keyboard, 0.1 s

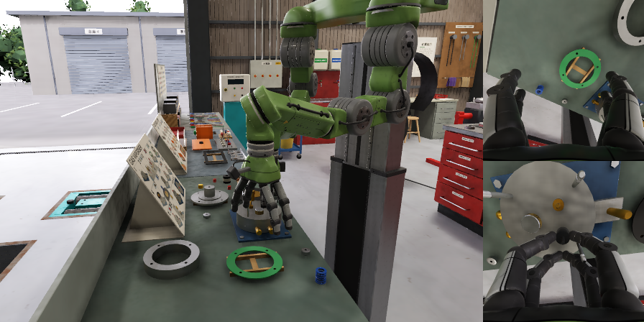R 88 436 1030, 0 100 1, -4 -1 100, 17, tips 18 -17 146, 18 16 147, -18 4 146, -18 -7 146. L 40 334 702, 0 100 1, -62 -1 78, 126, tips 18 74 147, 18 -74 147, -18 -74 147, -18 74 147. Base. Camera 519, 0 28 96, 100 1 0

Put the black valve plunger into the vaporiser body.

R> x15
